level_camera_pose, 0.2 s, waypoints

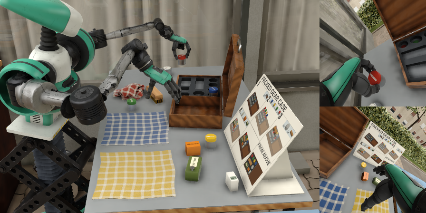R -8 658 1346, 0 100 0, 98 0 -20, 96, tips 15 -12 123, 21 106 124, 4 106 125, -13 107 122, -28 104 102. L 98 745 2022, 8 100 2, -97 8 -25, 37, tips 15 -19 124, 24 -72 125, 6 -71 125, -10 -42 56, -22 -42 51. Base. Camera 1702, -1 46 89, 100 3 0
R498664586500600500598500480096t500500500i500500500m500500500r500500500l500500500 L524686756508600502403508475037t500500500i500500500m500500500r500500500l500500500 B500500500

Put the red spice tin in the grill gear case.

L531685748508600501402508483022t501483496i499508498m500507498l501501500
